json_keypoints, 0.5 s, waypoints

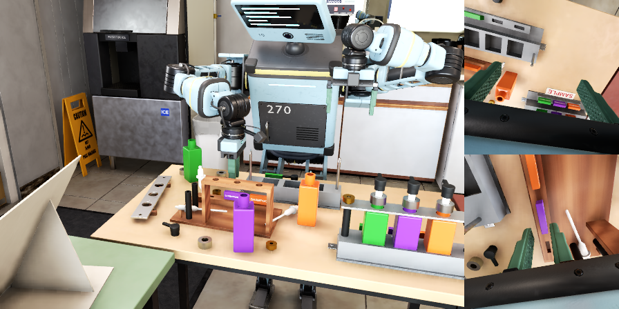R 581 -116 106, -1 0 -100, 100 -2 -1, 25. L 441 201 291, -1 0 -100, 0 100 0, 110. Base. Camera 1664 152 576, -91 -23 -34, -24 97 0
{"right": {"points": [582.0, -116.0, 226.2, 559.0, -115.4, 106.4, 603.6, -116.4, 106.1]}, "left": {"points": [441.4, 200.5, 411.4, 440.6, 265.8, 291.5, 440.9, 135.8, 291.3]}, "base": [0.0, 0.0, 0.000]}

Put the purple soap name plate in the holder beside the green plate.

{"right": {"points": [581.3, -115.6, 215.4, 558.6, -114.6, 95.5, 603.0, -117.3, 95.4]}, "left": {"points": [441.4, 200.7, 411.0, 440.5, 265.9, 291.2, 440.8, 135.9, 290.9]}}
